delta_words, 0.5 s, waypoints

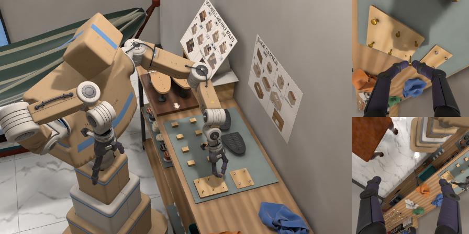R -207 1119 867, 0 100 0, 51 0 86, 126, tips 0 -74 146, 0 74 147. L 225 1532 1147, 24 95 -20, 65 0 76, 6, tips 0 11 146, 0 -11 147. Base. Camera 1619, 1 72 70, 100 -1 0

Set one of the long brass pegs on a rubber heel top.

R away 2 tipaway 0t500500500i500500500 L left 69 up 45 away 180 ccw 7 close 6t500496498i500507498
